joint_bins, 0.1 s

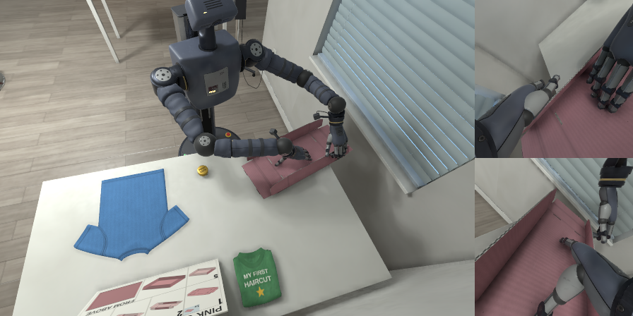R joints 76 1 -81 63 89 -58 -28, 555 156 781, 1 -1 -100, 10 99 -1, 96, tips 19 -33 112, 25 135 106, 8 143 112, -16 136 106, -37 122 88. L joints 50 52 -36 91 61 -71 7, 618 331 822, 1 0 -100, -96 28 -1, 0, tips 65 -96 79, 23 -85 106, 5 -85 111, -12 -103 122, -32 -102 103. Torso joints 551. Base. Camera 856 -403 1677, -42 32 -85, 54 84 5

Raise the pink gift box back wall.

128 128 128 128 128 128 128 255 128 128 128 128 128 128 128 128 128 128 128 128 128 128 128 127 129 128 129 128 128 129 0 128 128 128 128 128 128 128 128 128 128 128 128 128 128 128 128 128 128 128
